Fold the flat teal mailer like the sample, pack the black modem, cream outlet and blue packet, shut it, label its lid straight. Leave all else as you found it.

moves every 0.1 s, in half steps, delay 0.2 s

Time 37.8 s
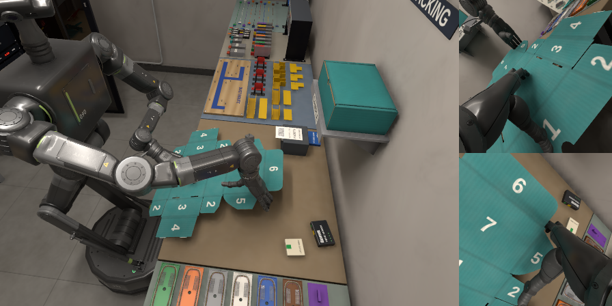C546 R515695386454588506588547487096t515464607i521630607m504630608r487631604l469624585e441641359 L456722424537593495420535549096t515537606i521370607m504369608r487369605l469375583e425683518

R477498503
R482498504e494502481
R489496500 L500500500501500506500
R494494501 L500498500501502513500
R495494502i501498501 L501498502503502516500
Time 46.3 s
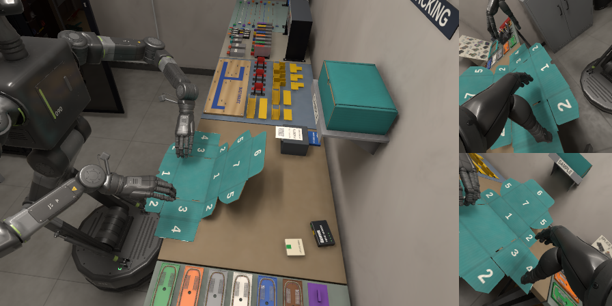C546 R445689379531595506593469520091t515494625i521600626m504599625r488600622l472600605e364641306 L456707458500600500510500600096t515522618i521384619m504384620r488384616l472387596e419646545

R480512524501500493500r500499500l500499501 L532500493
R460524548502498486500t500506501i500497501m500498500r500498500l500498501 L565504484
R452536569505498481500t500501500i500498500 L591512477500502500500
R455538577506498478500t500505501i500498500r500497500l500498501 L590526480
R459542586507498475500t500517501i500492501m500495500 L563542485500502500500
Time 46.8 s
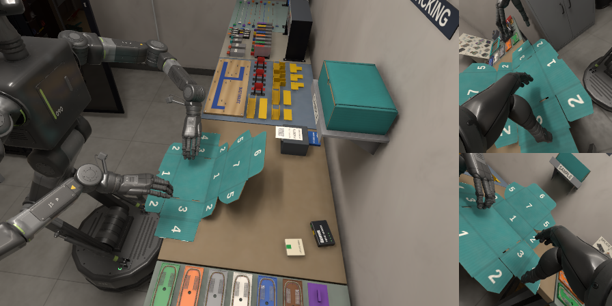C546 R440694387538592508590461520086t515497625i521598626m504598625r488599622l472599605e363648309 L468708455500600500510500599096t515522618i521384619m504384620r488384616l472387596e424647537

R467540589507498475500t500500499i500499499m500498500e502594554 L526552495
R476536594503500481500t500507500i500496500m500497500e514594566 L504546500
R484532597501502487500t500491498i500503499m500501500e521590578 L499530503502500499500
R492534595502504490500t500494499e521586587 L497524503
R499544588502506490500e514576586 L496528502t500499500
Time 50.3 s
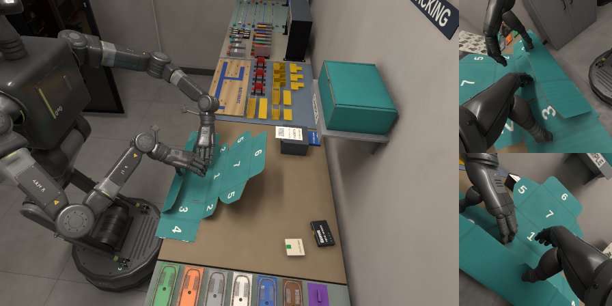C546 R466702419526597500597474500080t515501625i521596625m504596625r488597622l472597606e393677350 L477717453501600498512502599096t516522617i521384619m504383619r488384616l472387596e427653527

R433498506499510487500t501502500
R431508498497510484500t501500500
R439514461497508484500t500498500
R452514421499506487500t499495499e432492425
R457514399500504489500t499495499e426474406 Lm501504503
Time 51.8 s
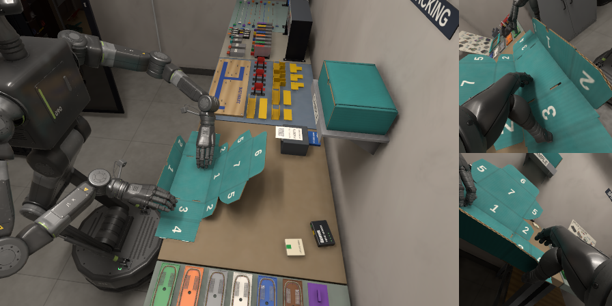C546 R448708383552585492584447487087t515496625i521598625m504597625r488598622l472597606e363671322 L477717453501600498513502599096t516523617i521384619m504384619r488384616l472387596e427653527

R571504493507516530500t500497500i500503500r500503500l500502499e571500528 Lm501503503
R568506501509526535500t501496499i500504500m500504500r500504500l500503499e583506544 Lt499495502
R561506510512534536500t501496499m500503500e585512559
R551506521511534535500t501494498i500504499m500505500r500505500l500505497
R539506520510528528500t501497499i500502499m500503500r500502500l500502499 Lt499494502
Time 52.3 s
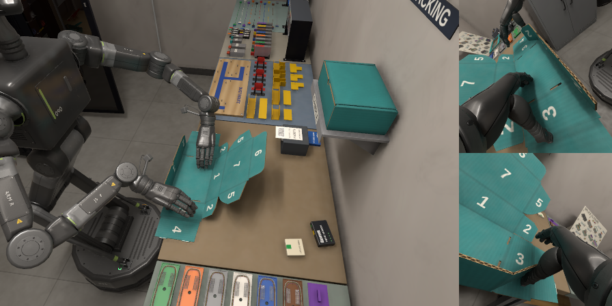C546 R464710383526596492591472469096t515489623i521603625m504603625r488603622l472602604e381672331 L477717453501600497513503599096t516523617i521384619m504385619r488384616l472387596e427653527

R525504493507510521500t501493497i500506497m500506498r500506498l500505497 Lm500502503
R511504460505490515500t501495498i500504498m500504498r500504498l500503498
R502504440504474514500t500491494i500507496m500507496r500507496l500505497
R497506438506470513500t501496498i500502499m500502499r500502499l500502498
R497508444506468513500t500495497i500506497m500506497r500506497l500506496
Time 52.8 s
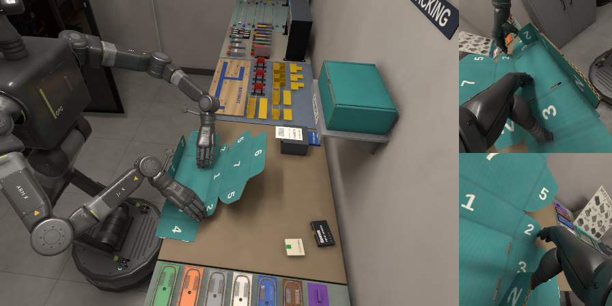C546 R468711379507600496594492466096t516480619i521610622m504610623r488611619l472608600e386670333 L477717453501600498513502599096t517522617i521384619m504384620r488384616l472387596e427653527

R496510456503470512500t501498499i500505497l500504497 Lt499495502
R498506475502480505500t499500499l500504497
Rt499502500i500501499m500501499r500501499l500503498
hold
hold
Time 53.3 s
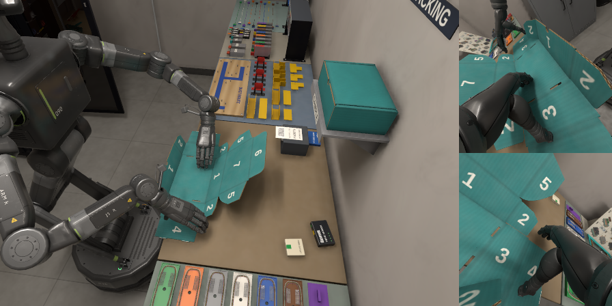C546 R467713370500600500599500485096t515477617i521616618m504616620r488617616l472612597e381664324 L477717453501600497513502599096t517522617i521384619m504384620r488384616l472387596e427653527

R502500499 Lt500495502
R506500499t500499500
R526502504 Lm499503503
R548506514 Lt500494502
R543506533499498503500e543506533
R524506549498496501500e533506531
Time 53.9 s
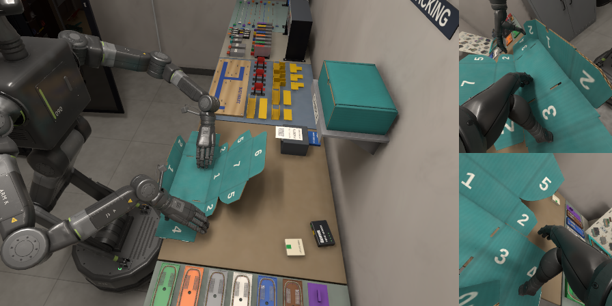C546 R470713371501600500599499485096t515477617i521615618m504616620r487617616l472613596e384665327 L477717453501600497513502599096t517522617i521384619m504384620r488384616l472387596e427653527

R493504534500480500500
R468504512500462500500
R452502495501458502500i503497502
R446500496501462502500i504495503 Lt500495502
R442500508501474497500i504495503
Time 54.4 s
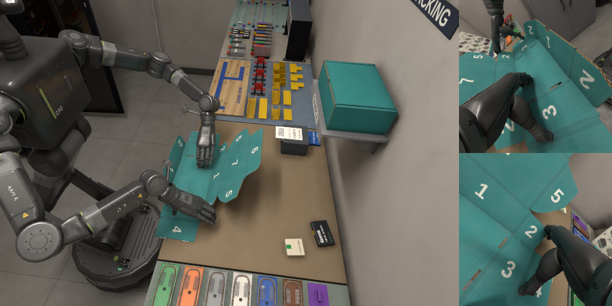C546 R471713376501600500600499501096t515477617i518619616m504616620r488617616l472613596e384663325 L477717453501600498514502599096t517522617i521384619m504384620r488384616l472387596e427653527

R442500523500484491500i504495503 Lm500503502
R456496539502492484500
R476494550503498481500
R499492553504500479500i501499500
R517492554503498481500
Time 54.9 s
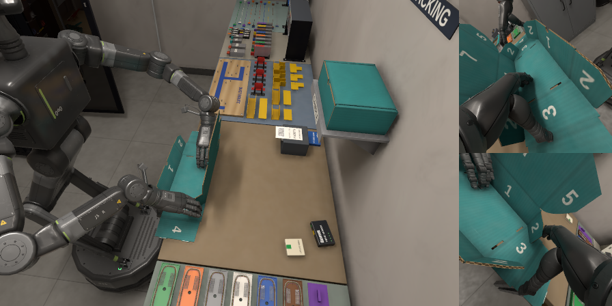C546 R459711381510599502598490516096t515477617i523614619m504616620r488617616l472613596e374664321 L477717453501600498513502599096t517522617i521384619m504384620r488384616l472387596e427653527

R532498547501488493500i500501499 Lt501495502
R539508544500482504500i500502499e551498526
R537512545497490512500i500502499
R527514547497504517500i500502500
R513512544498520514500i500502500 Lt501495503
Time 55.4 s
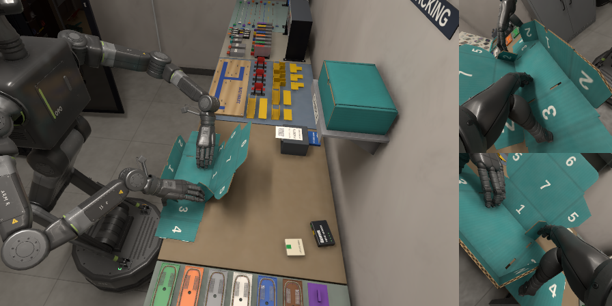C546 R465711393517599504596483523096t515477617i522614619m504616620r488617616l472613596e383667328 L477717453501600498513502599096t517522617i521384619m504384620r488384616l472387596e427653527

R504510540497532508500
R500508535499538503500i501501499
R498504529500538500500t503501500
R497504528500536500500 Lt500494502m499502502
R496504521500532500500t506499500
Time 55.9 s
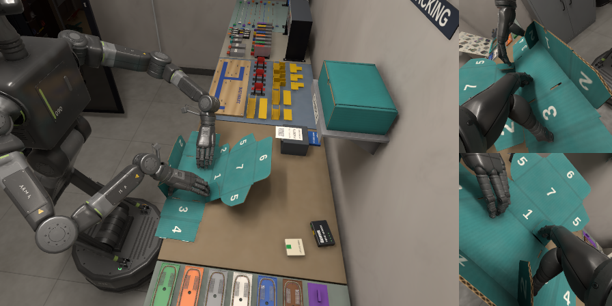C546 R466713404509600500600491502096t510478617i522616618m504616620r488617616l472613596e390675342 L477717453501600497513502599096t517523618i521384619m504385620r488384616l472387596e427653527

R499502512500520500500i499500500 Lt499493502
R500502500500504500500t504497499
R502500479500480500500t504496498e495480463
R502494460500458500500t504495498
R498486437500448496500i500499500 Lm500502503
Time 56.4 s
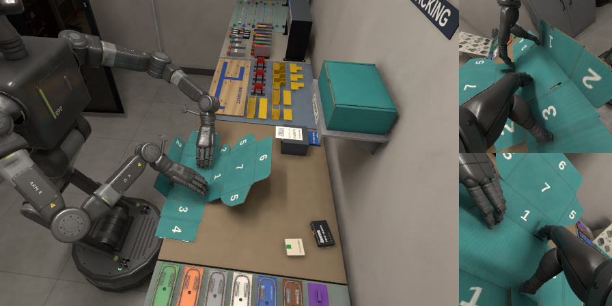C546 R466714407509600499599491487096t516480619i521617618m504616620r488617616l472613596e391676345 L477717453500600498513502599096t517522617i521384619m504384619r488384616l472387596e427653527

R492480423502450490500t501497498
R481476419503468488500t498500500
R475470424502482490500t497499499i500503498m500503498r500503498l500503497
R479450433501474497500t497499499
R490428443499458503500t498498498i500504498m500503497r500503497l500503497
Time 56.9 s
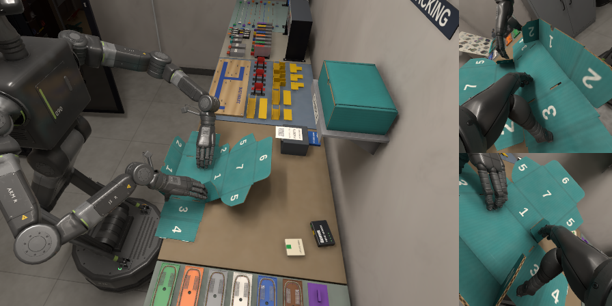C546 R463709391515599503596485522096t517476617i521616618m504616620r488617616l472613596e379664323 L477717453501600498513502599096t517522617i521384619m504384620r488384616l472387596e427653527

R502436460497446503500t499497498i500503498m500503497r500503497l499503498
R509460481495442502500t500497498i500503498m500503498r500503498l499503498
R520482500492444501500t500497498i500503498m500503498r500503498l499502498
R531492515488444499500t500497498i500503498m500503498r500503498l500502498 Lt500494502
R542500525488442497500t500497498i500503498m500503498r500503498l500502498
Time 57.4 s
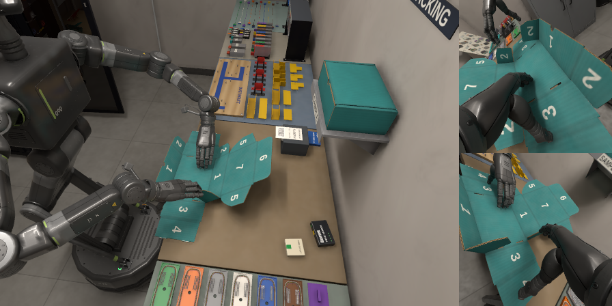C546 R462696381512599506579486559096t515472614i521621614m504622615r487622612l471618591e379648314 L477717453501600498513502599096t516522617i521384619m504384620r488384616l472387596e427653527

R549502531488442497500t500497498i500503498m500503498r500503497l500502497
R552502534488444497500t500497498i500502498m500503498r500503498l499502498 Lt501494502
R553502536487444495500t500498498i500502498m500502498r500502498l499502497 Lm500503502
R552504534486444493500t500498497i500502497m500502497r500502498l499503496
R551506532485444491500i500502498m500502498r500502498
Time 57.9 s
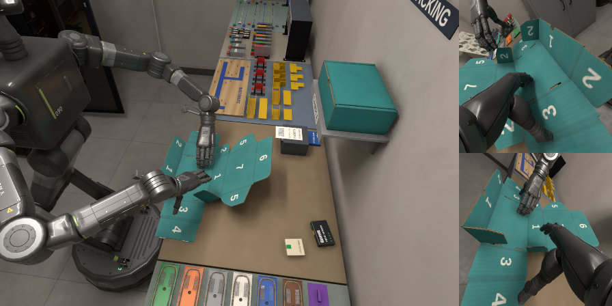C546 R473696388513599501541493591096t515467611i521625611m504626612r487627608l471621588e396648325 L477717453501600498513502599096t517522617i521384619m504383620r488384616l472387596e427653527

R552516529483444490500t500498498i500503498m500503498r500503498l499503496e569490572
R553526531482446488500t500498498i500503498m500503498r500503498e565488578
R547532538478448486500
R538536547476454485500l499503496 Lt501495503m499504503
R526536550474464485500l499503496
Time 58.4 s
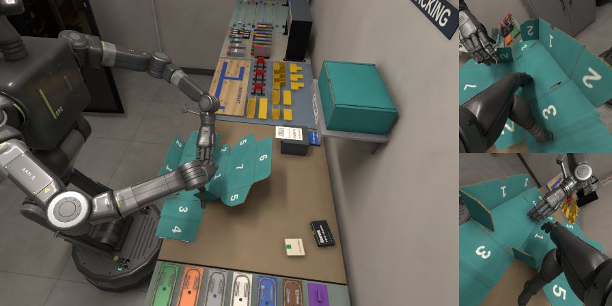C546 R486700396522597496493506600096t515464607i521629608m504630609r487631605l470621588e413647345 L477717453501600498513502599096t517522617i521384619m505383619r488384616l472387596e427653527

R517530547476476486500
R508518529485486491500l499503496
R505506511494496496500 Lt500494502
hold
Lt500494502m499503502
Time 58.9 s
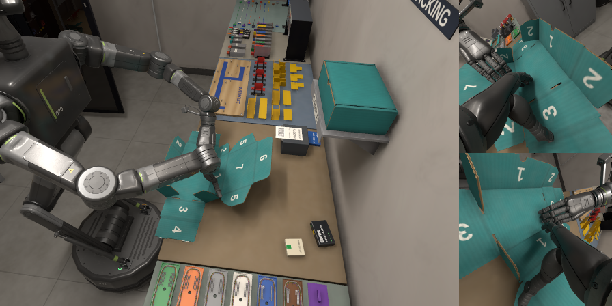C546 R491707406534593485470526592096t515464606i521630607m504631608r487631605l470622587e419646357 L477717453500600498514502599096t517522618i521384619m504384620r488384616l472387596e427653527

Lt499494502
Lm499502502
hold
R501502497 Lt499493502
Lm499503503
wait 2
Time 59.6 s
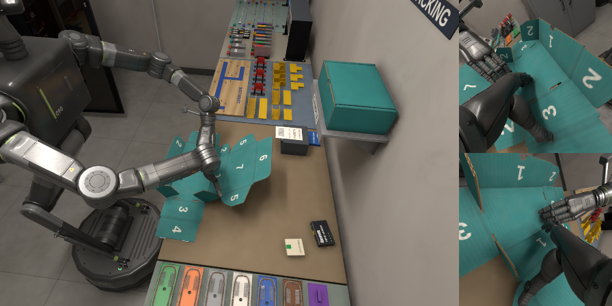C546 R491707406534593485471526592096t515464606i521630607m504631608r487631605l470623586e419646357 L477717453501600498514502599096t517522617i521384619m504383619r488384616l472387596e427653527

Lt500495502
hold
R495504498
R482510499498500501500 Lt501495502m499504503
R476514500496500502500
R480514500
R482508499496498502500 Lm499504503
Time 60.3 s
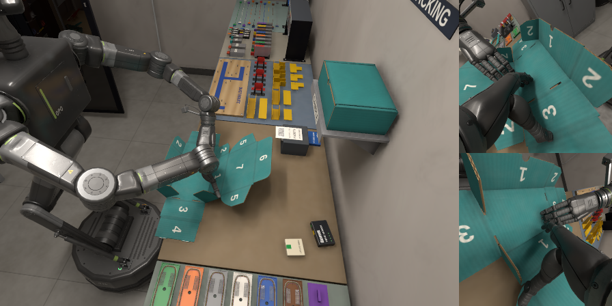C546 R488709406534593484471527592096t515464606i521630607m504631608r487631605l470623586e417648355 L477717453501600498514502599096t517522617i521384619m504383619r488384616l472387596e427653527

R476502500491496504500
R470498500487496506500t501500500
R465498500486496508500 Lt501495503
R464500498486498508500 Lm499505503
R465500500491498509500t502500501e501488493
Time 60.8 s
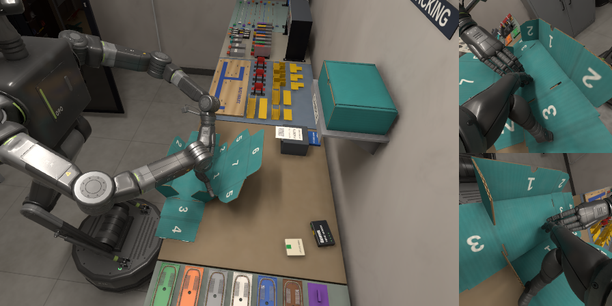C546 R481709406531592477467533588096t514463606i521630607m504631608r487631605l470623586e417647352 L477717453501600498514502599096t517522618i521384619m504384620r488384616l472387596e427653527

R465502500491498510500 L493520503
R466502502493498510500 L492502506505496502500m499503503
R466506502494500507500 L484480514504488500500t499496501i500503501m500502501r500501501l500502501e493482534
R464506503496500506500 L473456527502480499500t499489503i500507503m501505501e481470561
R469508503497502503500 L465446550497468499500t498480505i500513505m501507501r500505503l500504503e462466587
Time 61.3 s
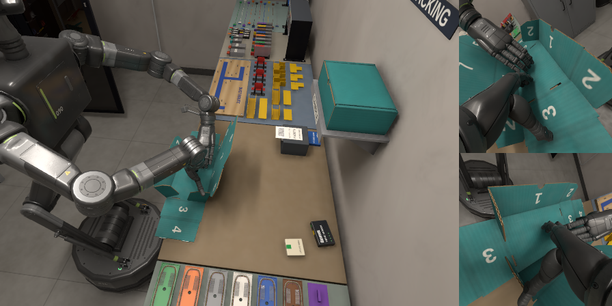C546 R473710406525592470463538585096t515463607i521630607m504631608r487631605l470623586e416646351 L476716454500600499510501599096t517519619i521385619m503386622r488384617l472388596e427652530

R479510503497502499500 L461458576494452501500t499469505i500518506m500509502e439468604
R491512500497500497500t501501500 L466474581491442500500t499510497i500497499m500499501r500503501
R497512499497500497500 L476482565488440497500t500516497i500496500m500500502r500505502l500504503
R499514498t500501500 L489488544486440493500t500516498i500497501m500501502r500505502l500504503
R498514496497500499500t500501500 L497492528484442489500t500502501i500502502m500504502l500505503
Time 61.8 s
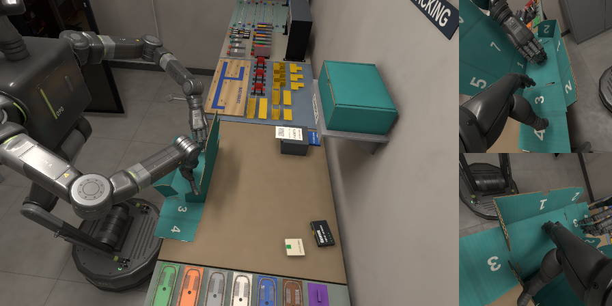C546 R469711407525591467464540584096t516463606i521630607m503629608r487631605l470623586e416646349 L468707470503600493469508595096t515511622i521393623m504391623r488390620l472392600e412644553

L497492517481444487500t500497502i500504502m500504501r500503501l500504503e446510535
L497492512481446487500t500494502i500503501m500504500r500504500e437540526
Rm501502501 L498494510481448487500i500505501m500505500r500505500e438558512
Rt501502502 L499496507483448486500t500495501i500502500r500504500l500501501
L500498504486458489500t500490503i500502501m500503501
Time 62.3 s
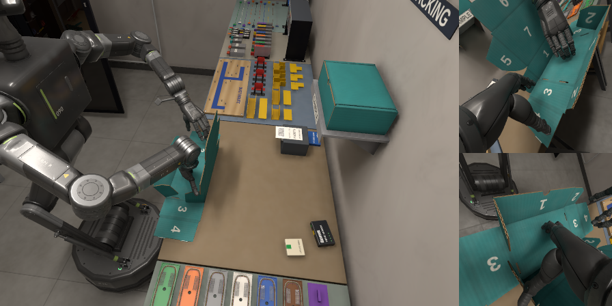C546 R469712407525591468463539584096t515463605i521630607m503629608r487631605l470623586e415647349 L468705475520596483430526567096t515510624i521400626m504398625r488398621l472400604e396649561

Rm501503500 L501498502492476492500t500499500i500494498m500501500
Rt500502502 Lt500498501i500495499m500501500
Lt500488502i500503501m500504500
Rt500502502m501504500 Lt500502499i500501500m500499500
Rt500502502
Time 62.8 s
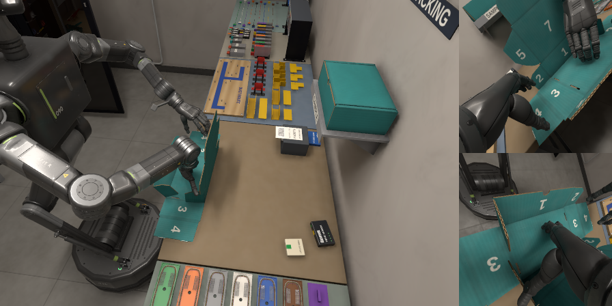C546 R469712407525591468464539584096t515463606i521630607m504629608r487631605l470623586e415647349 L468705476529594481421535550085t515501626i521400626m504402625r488399621l472400604e390656561

Lt500508498m500498500
Rm502504500 Li500495498
L500500496
hold
Rt500502501m501505500
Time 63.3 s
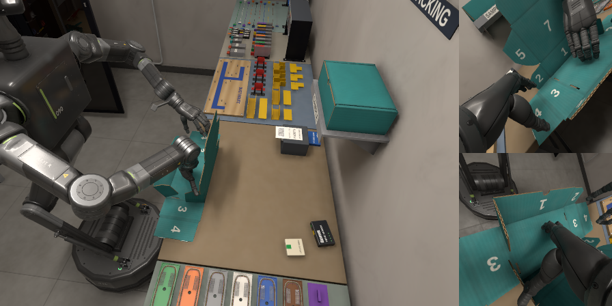C546 R469711407525591468464540584096t515464606i521630607m504630608r487631605l470623586e415646349 L468705476529594481421534550089t515506624i521403627m504400625r488399621l472400604e390657561

hold
hold
Rm501505499
Le505492502
Le513480505
Le518472505
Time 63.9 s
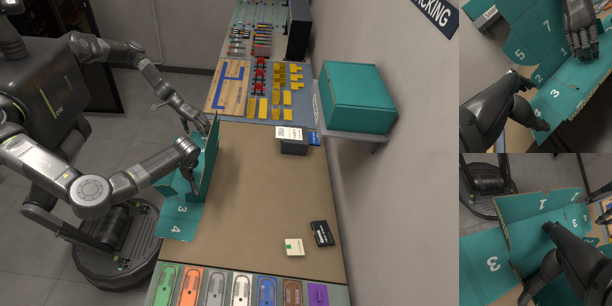C546 R469711407525591468464539585096t515464606i521630607m504630609r487631605l470623585e415647349 L468705476529594481421534550090t515506624i521403627m504400625r488399621l472400604e391656561

Le520468506
Rm501505498 Le519468505
Rt500502502 Le519470505
Le519470503
hold
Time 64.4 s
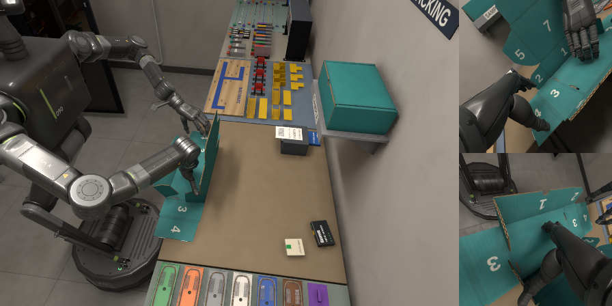C546 R469711406525591468464539585096t515464606i521630607m504630608r487631605l470623585e415646349 L468705475529594482421534550090t515506624i521403627m504400625r488400621l472400604e396649562

hold
hold
hold
Rm500505499 L471500500497486493500t500502500m500498500r500498500l500499499
L444502503493470484500t500504500i501494499m500496500r500496500l500498499e455536507
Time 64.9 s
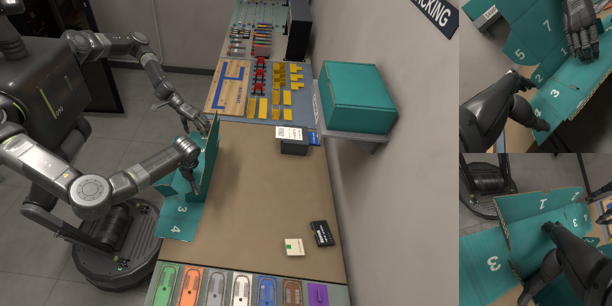C546 R469711406525591468464540584096t515464606i521630607m504630608r487631605l470623585e415646349 L468705476529594482421534550090t515506624i521403627m504400625r488400621l472400604e397646562

L427500504490462478500i501494498
L435496496489462476500
L467502464491466480500
L498510437495470483500
L526512449499478492500
